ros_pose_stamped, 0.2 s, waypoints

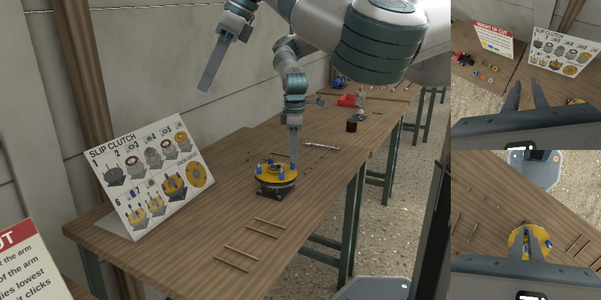R 438 -73 128, 0 1 -100, 9 100 1, 12. L 674 265 466, 48 1 -88, 2 -100 0, 28. Base. Camera 544 1033 628, 11 -91 -39, -99 -10 -5
right_pose: {position: {x: 0.4382, y: -0.0726, z: 0.1284}, orientation: {x: 0.046, y: 0.999, z: 0.004, w: 0.002}}
right_gripper: {position: 0.0122}
left_pose: {position: {x: 0.6743, y: 0.2646, z: 0.4665}, orientation: {x: -0.969, y: -0.010, z: -0.248, w: 0.004}}
left_gripper: {position: 0.0279}
base: {forward: 0.0000, left: 0.0000, turn_left: 0.000}

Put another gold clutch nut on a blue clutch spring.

right_pose: {position: {x: 0.4378, y: -0.0732, z: 0.1263}, orientation: {x: 0.046, y: 0.999, z: 0.003, w: 0.002}}
right_gripper: {position: 0.0005}
left_pose: {position: {x: 0.6741, y: 0.2648, z: 0.4665}, orientation: {x: -0.969, y: -0.010, z: -0.248, w: 0.004}}
base: {forward: 0.0000, left: -0.0001, turn_left: 0.000}
